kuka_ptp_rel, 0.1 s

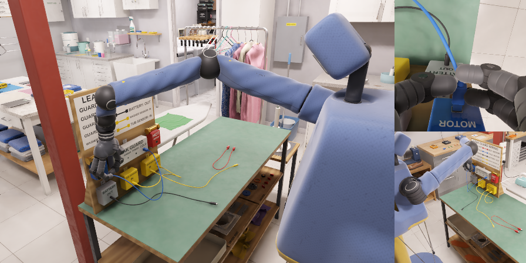R joints 108 -4 -110 69 -71 21 70, 868 224 209, 7 7 -99, -9 99 6, 3, tips 0 -15 159, 15 4 159, -15 15 160. Torso joints 692. Base. Camera -22 801 843, 54 -74 -40, -81 -58 -2

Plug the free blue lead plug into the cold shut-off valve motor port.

PTP_REL {A1 -0.04, A2 -0.09, A3 -0.06, A4 -0.26, A5 0.00, A6 0.08, A7 -0.16}
GRIP(0.0)
